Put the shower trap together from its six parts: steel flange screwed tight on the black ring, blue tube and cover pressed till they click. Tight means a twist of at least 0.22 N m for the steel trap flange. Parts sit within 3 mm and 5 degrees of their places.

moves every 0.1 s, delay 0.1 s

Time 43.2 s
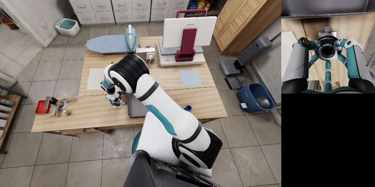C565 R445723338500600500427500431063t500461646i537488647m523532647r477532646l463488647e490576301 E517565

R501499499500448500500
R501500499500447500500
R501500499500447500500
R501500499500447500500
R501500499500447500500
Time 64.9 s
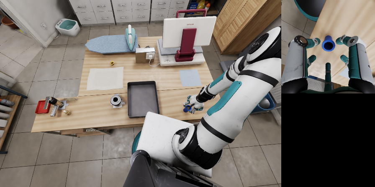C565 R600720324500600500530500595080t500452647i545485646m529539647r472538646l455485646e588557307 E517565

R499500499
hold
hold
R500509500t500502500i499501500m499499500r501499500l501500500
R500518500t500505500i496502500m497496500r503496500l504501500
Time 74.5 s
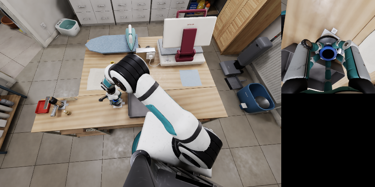C565 R445723339500600500530500595048t500467646i531489647m519526647r481526646l469490647e490576301 E517565

R501492499i501500500m501500500r499500500l499500500
R501490499t500498500i502499500m502501500r499501500l498499500
R500491499r499502500l498499500
Rm501501500
R501498499i501500500m501502500r499502500l498499500
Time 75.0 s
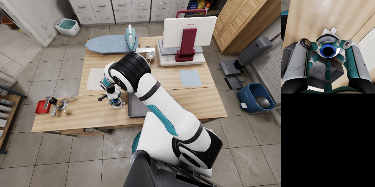C565 R445719339500600500530500595052t500466646i533489647m520527647r480527646l467490647e491574300 E517565

hold
Rt500499500r499501500
Rt500500501i498501500m499499500r500499501l502501500
Rt500504501i495502500m496495500r503496501l506502500
Rt500508500i491503500m494493500r505493500l509503500
Rt500510500i489504500m493491500r507491500l511503500
Rt500506500i494502500m497496500r504495500l506502500
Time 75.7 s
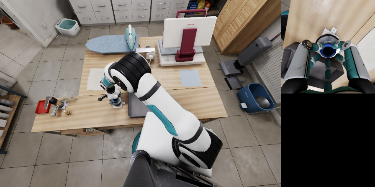C565 R445719339500600500530500595043t500470647i528491647m517524647r483524647l472491647e491573300 E517565

Rt500505500i495502500m497495500r503496500l505502500
Rt500504498i494502497m497495497r504495497l506502497
Rt500512494i483506491m490486491r510486491l517505491
Rt500502500i497501499m498498499r502497499l504501499
R501502499t500506498i491503496m495493497r505492496l509503496
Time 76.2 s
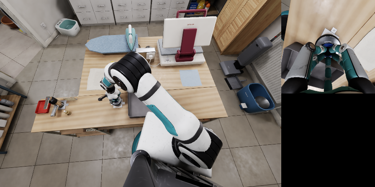C565 R445719339500600500530500595016t500482643i514496642m509513642r491512642l486495642e491573300 E517565

R501506499t500509495i488504492m492489493r508489492l513504492
R501507499t500496502i508497503m504505503r496506503l493498503
R500506500
R500505500i512497506l488497506
R501508498t500491504i509498504m506509505r494509505l490497504
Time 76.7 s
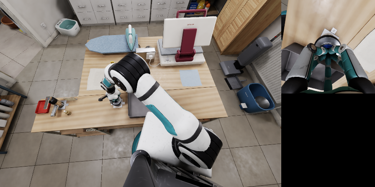C565 R445722339500600500530500595013t500485643i514495643m509511642r492511642l486495643e491575301 E517565

R502511498t500490505i510498505m507510506r493509506l490497505
R502513498t500488505i511497505m508511506r492511506l488497505
R502513498t500487506i512497506m509512507r491512507l487497506
Rt500485506i514496507m510514507r491514507l485496507
Rt500484507i516496507m511515508r490515508l484496507
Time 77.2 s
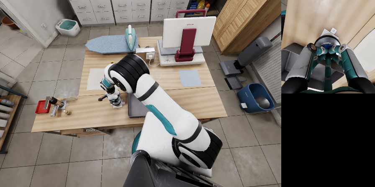C565 R444722340499600501530500595014t500484643i514495643m509512643r491512643l486495643e489576302 E517565

Rt500482507i517496508m512516508r489516508l482495508
Rt500481508i519495508m513518509r488518508l481495508
R503515498t500480508i521495508m514519509r487519508l480494508
R503516498t500479508i522495508m515520509r487520508l479494508
Rt500478508i523495509m516521509r487521509l478494508
R503517497t500477507i524495508m517522509r486522508l477494507
Rt500476508i525495509m517523510r486523509l476494508
Rt500475508i527495509m518524510r486524509l475494508
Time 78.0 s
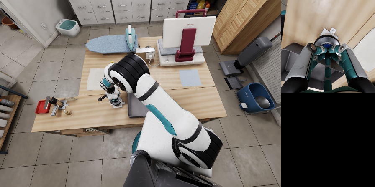C565 R443721340499600501530499595018t500482644i516494644m509513644r489513644l483494645e489576302 E517565

Rt500474507i529494508m519526509r485526508l474493507
R503514497t500472507i530494508m521527508r484528508l472493507
R503509497t500472507i531493508m522528508r484528508l472492507
R504506497i523495506m516520505r486526506l475493506
R506501497t500509498i490502497m493491497
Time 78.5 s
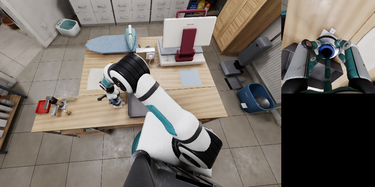C565 R443720340500600501530499595062t500457651i542488652m528537652r483520647l475495647e490575301 E517565

R507491497t500519496i481504495m486482495r491522505l479491505
R506480498t500518496i481504495m487483495r505493498l483493504
R502464499t500510497r511481495l510502497
R501454498i495501498m497496498r511480495l519505495
R500448499l519505495
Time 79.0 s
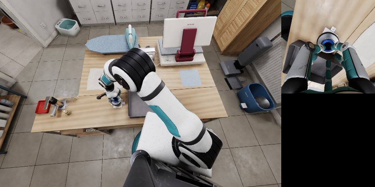C565 R445709338500600500530500595041t500475647i524492647m516521647r481528649l462488651e494568298 E517565

R500448499l511503497
R501451499
R501456499
R501467499
R501478499
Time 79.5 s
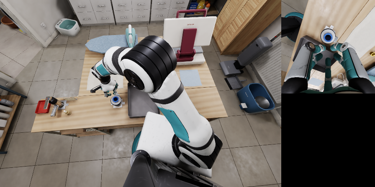C565 R445683339499600500530500595034t500476647i523492647m515520647r485520647l476492647e503552291 E517565

R500489499
R500496500
hold
hold
Rt500499500i501500500
Rt500491503i513496504m505507503r495507502l488496504
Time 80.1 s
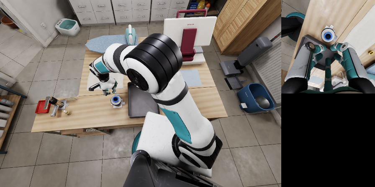C565 R445679339500600500530500595034t500476647i523492647m515520647r485520647l476492647e505550289 E517565

Rt500469506i540487506m517524506r483524505l458487505
Rt500453504i572476493m530542503r470541503l436479498
Rt500447497i572477482m532545497r468544497l426476480
Rt500463494i548485481m523532494r477532494
Rt500480495
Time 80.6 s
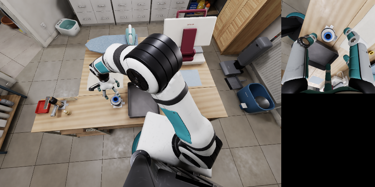C565 R445679339500600500530500595123t500430652i586472647m541556652r459556652l417473648e505550289 E517565

Ri511496492l488496491
Ri508497494
Rr499501500
hold
Rl498499498 B502506502
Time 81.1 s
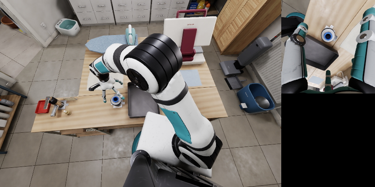C565 R445679339500600500530500595158t500410647i612464630m552572647r447573647l389464630e505550289 E517565

B505516504
R499500500 B509528507
Rl499500499 B513539509
B516548511
B517555513
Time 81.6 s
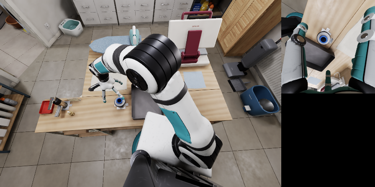C565 R444679339500600500530500595158t500410647i612463629m552572647r447573647l387463629e503550290 E517565

B518559515
B519561515
B520561515
B519559515
B517554514
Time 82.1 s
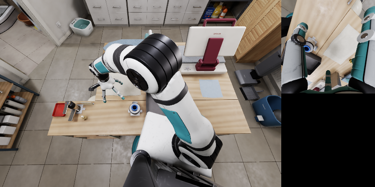C565 R445679339500600500530500595158t500410647i612463629m552572647r447573647l387463629e505550289 E517565

B515547511
B512539509
B509529507
B506518505
hold
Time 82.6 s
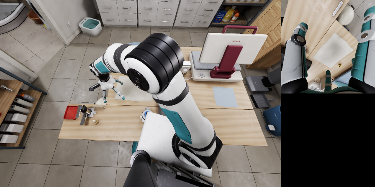C565 R446679338500600500530500595158t500410647i612463629m552573647r447573647l387463629e507549288 E517565

hold
hold
hold
hold
hold
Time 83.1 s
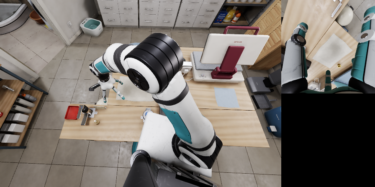C565 R445679339500600500530500595158t500410647i612463629m552573647r447573647l387463629e505550289 E517565

hold
hold
hold
hold
hold
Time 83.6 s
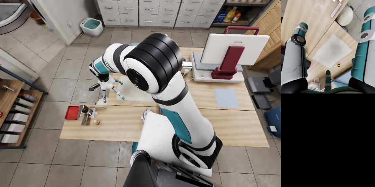C565 R445679339500600500530500595158t500410647i612463629m552573647r447573647l387463629e505550289 E517565

R501503499e498506501
R501510499e498512501
R501516499e498518501
R501521499e498522501
R501524499e497525502
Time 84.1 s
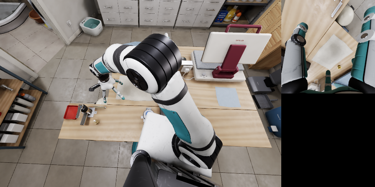C565 R445680339500600500530500595158t500410647i612463629m552573647r447573647l387463629e505549289 E517565

R501523499e497524502
R501519499e499521501
R501518499e499521500
R501520499e498522501
R501518499e499521501
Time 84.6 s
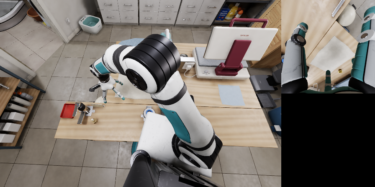C565 R445681338500600500530500595158t500410647i612463629m552573647r447573647l387463629e504549290 E517565

R501517500e499521500
R501518499e499522500
R501520499e498523501
R501520499e498522501
R501519499e498521501
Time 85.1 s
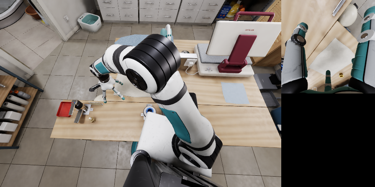C565 R445681338500600500530500595158t500410647i612463629m552573647r447573647l387463629e504549290 E517565

R501515499e500519500
R501509499e501516498
hold
hold
hold
